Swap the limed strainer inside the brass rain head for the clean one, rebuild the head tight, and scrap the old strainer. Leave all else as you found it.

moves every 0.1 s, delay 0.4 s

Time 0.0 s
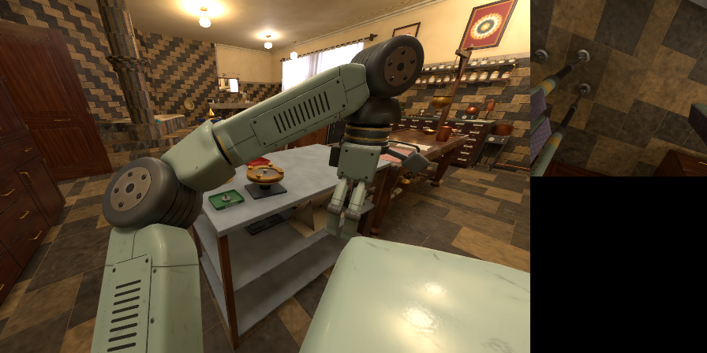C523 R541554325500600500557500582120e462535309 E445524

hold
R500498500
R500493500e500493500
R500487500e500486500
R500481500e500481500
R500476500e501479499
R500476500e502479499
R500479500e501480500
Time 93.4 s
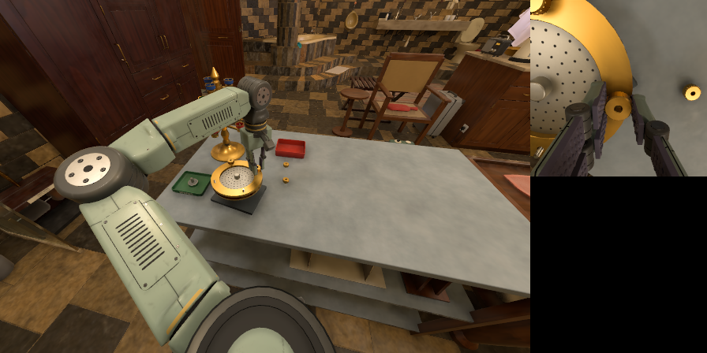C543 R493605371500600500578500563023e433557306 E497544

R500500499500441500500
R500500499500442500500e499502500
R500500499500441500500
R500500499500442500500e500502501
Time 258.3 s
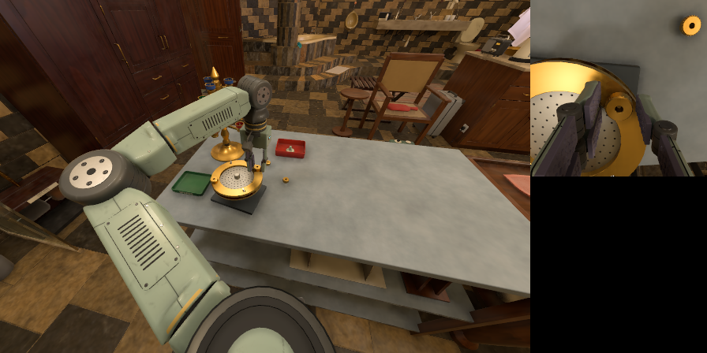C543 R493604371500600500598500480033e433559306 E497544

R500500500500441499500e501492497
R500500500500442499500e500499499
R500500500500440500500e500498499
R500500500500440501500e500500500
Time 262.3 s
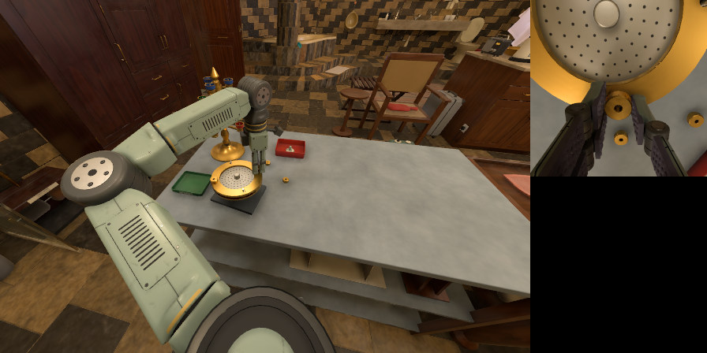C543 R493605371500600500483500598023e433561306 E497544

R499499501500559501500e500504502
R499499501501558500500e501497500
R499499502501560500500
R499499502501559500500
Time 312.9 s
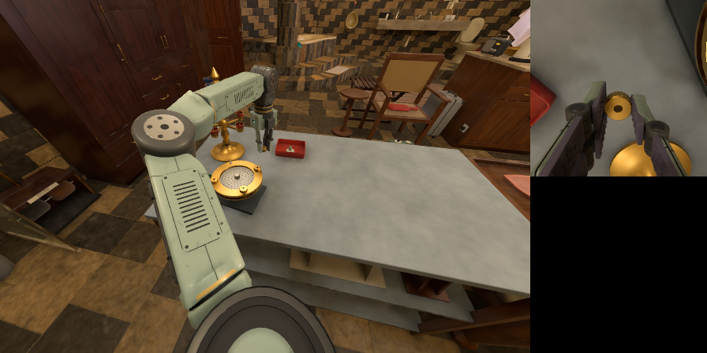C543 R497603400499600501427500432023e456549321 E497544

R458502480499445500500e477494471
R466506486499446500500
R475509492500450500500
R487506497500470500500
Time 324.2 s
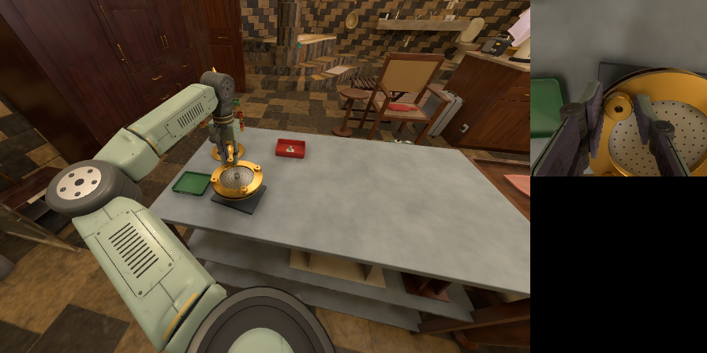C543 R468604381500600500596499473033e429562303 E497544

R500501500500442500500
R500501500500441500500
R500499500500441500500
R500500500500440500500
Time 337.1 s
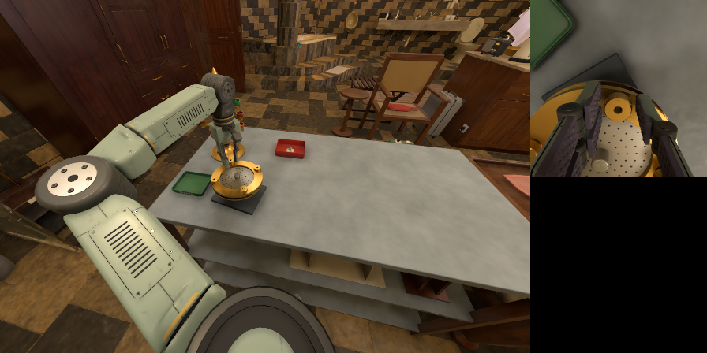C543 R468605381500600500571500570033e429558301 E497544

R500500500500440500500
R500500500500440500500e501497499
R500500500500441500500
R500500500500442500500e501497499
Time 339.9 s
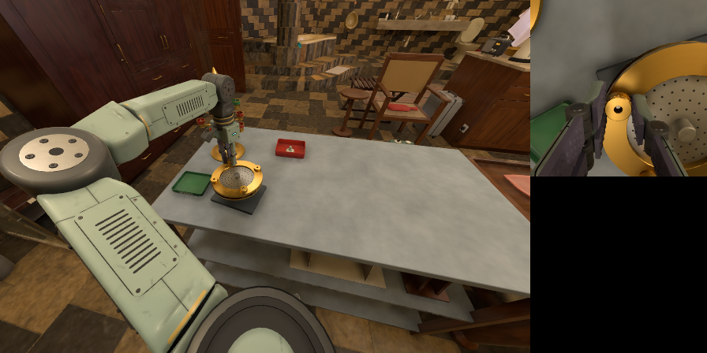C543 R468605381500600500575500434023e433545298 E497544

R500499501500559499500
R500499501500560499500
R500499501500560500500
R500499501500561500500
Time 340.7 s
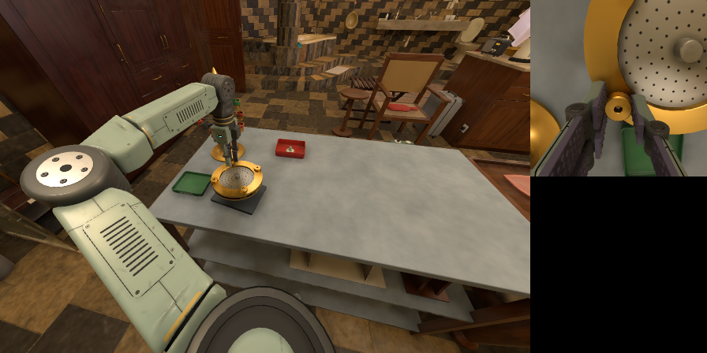C543 R468605381500600500461499408023e430554300 E497544

R500499500500560500500
R500499500500560500500
R500499500499560500500e501498500
R500499500499559500500
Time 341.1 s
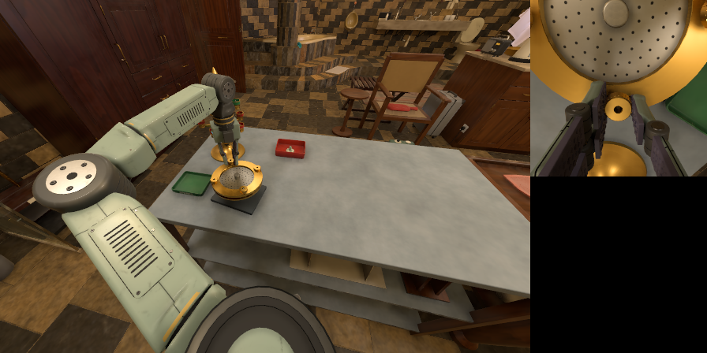C543 R468605381499600500404499474023e429559301 E497544

R500499500500558500500
R500499500500558500500e500500500
R500499500500560500500e501494499
R500499500500559500500
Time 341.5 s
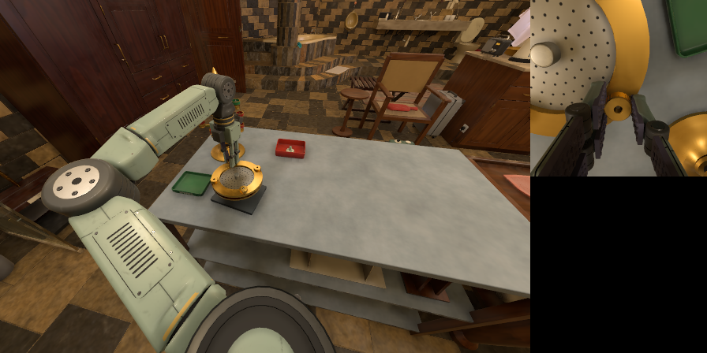C543 R468605381499600500420500560023e429561302 E497544

R500499500500560500500
R500499500500560500500e500501501
R500499500500560500500e501493499
R499499500500560500500
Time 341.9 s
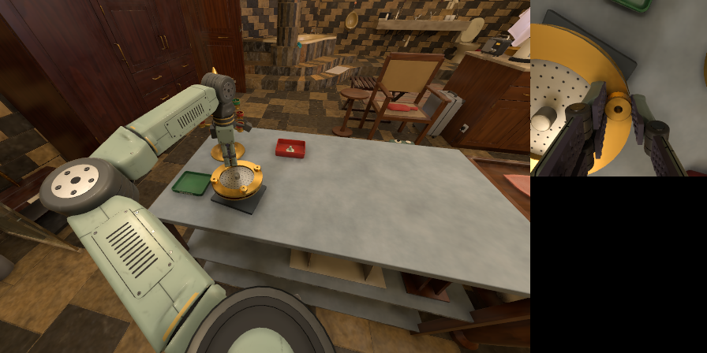C543 R468605381500600501495499600023e429560302 E497544

R500499500500560500500
R500499500500560500500
R500498501500556500500
R500499501500535500500
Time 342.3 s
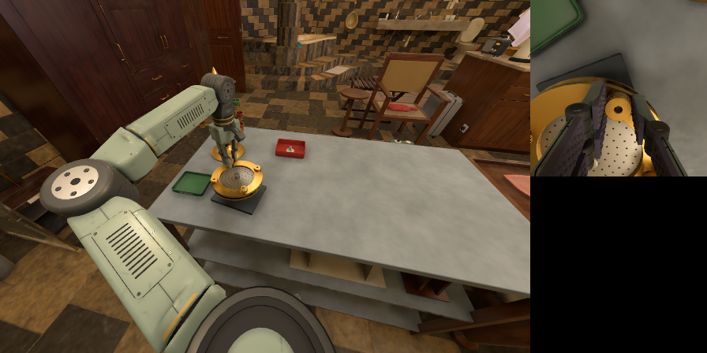C543 R468605381500600501575499566023e429561301 E497544

R500499501501513500500
hold
hold
R499499500500500500521
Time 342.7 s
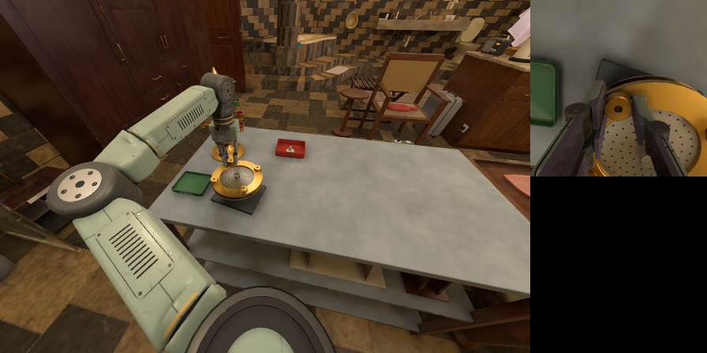C543 R468605381500600500599499485023e429564303 E497544

hold
hold
hold
hold
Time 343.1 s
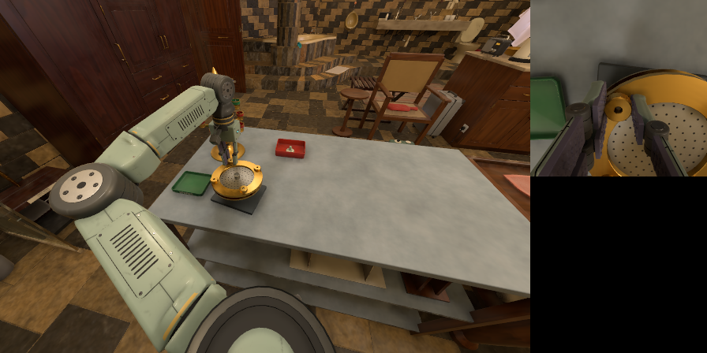C543 R468605381501600500597499474022e429564303 E497544

hold
hold
hold
R501488500500497500500
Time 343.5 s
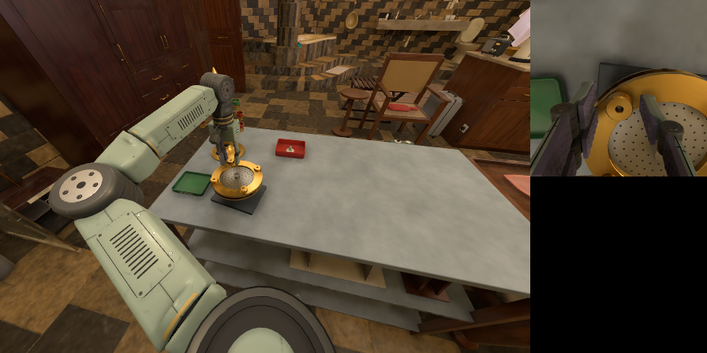C543 R468605382501600500597499474044e429564303 E497544

R501477497500494500540
R504472486500492500540
R506473473500492500540
R509477462500492500540
R511482455500492500535
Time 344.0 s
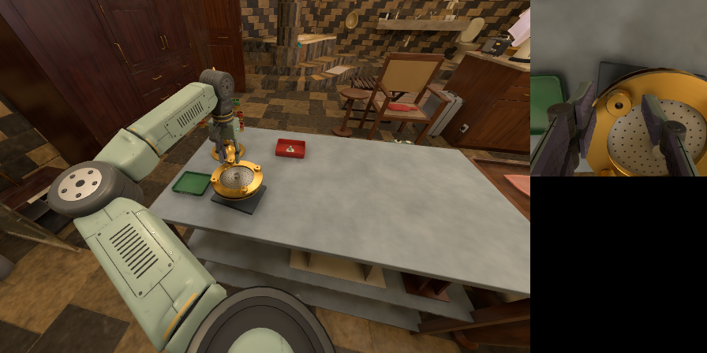C543 R468601381501600500597499477044e429563303 E497544

R511484452499492500500
R511485453499492500500
R512485452499492500500e491487471
R512485451499492499500e492487469
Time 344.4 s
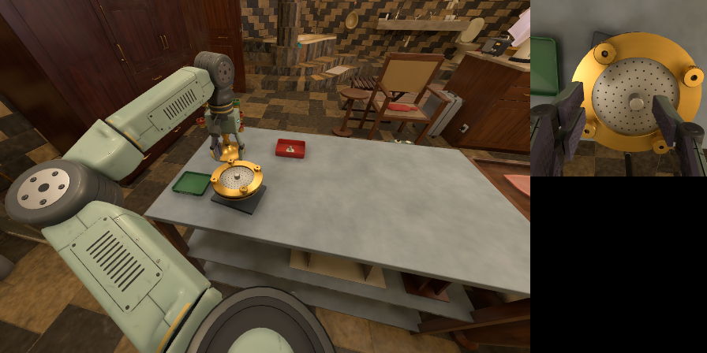C543 R471591368500600501599500489068e426557296 E497544

R512485451499492499500
R511486453499493500500
R509489461499493500500
R507494472498493499500
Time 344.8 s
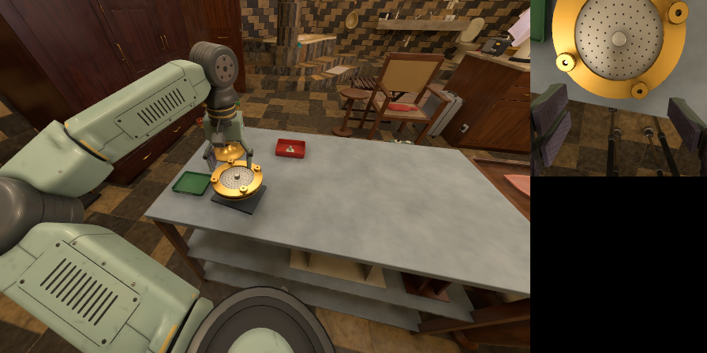C543 R477584347500600501600500501090e421552283 E497544

R504498486498495499500
R501500496
hold
R500500500
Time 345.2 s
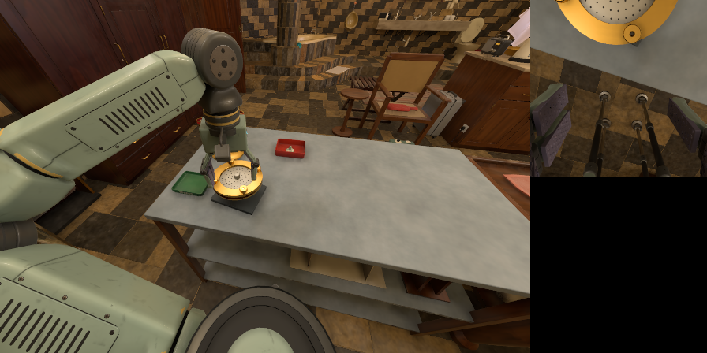C543 R481578329499600502599500513090e419548271 E497544

hold
hold
hold
hold
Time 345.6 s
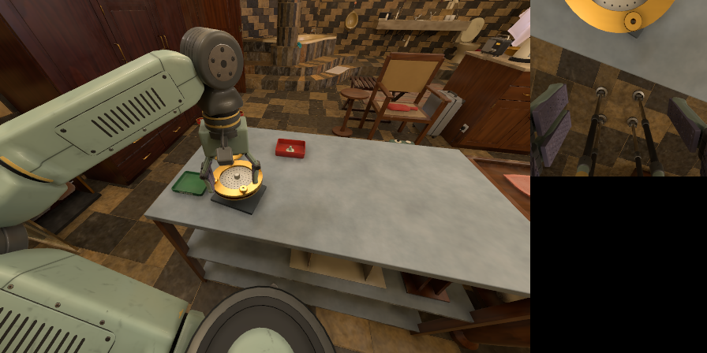C543 R481578327500600500599500516090e419547269 E497544

hold
hold
hold
hold
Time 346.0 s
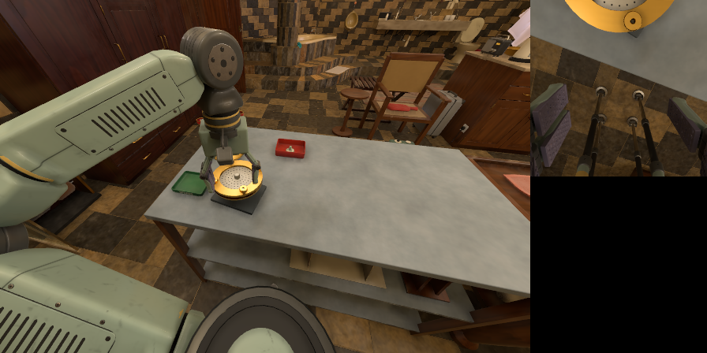C543 R481578327500600500599500516090e419547269 E497544

hold
hold
hold
hold
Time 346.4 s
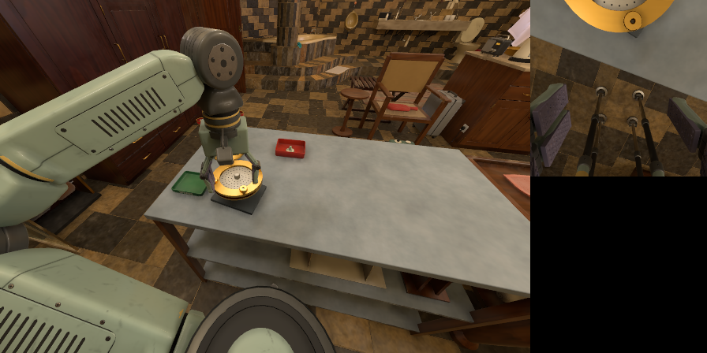C543 R481578327500600500599500516090e419547269 E497544

done
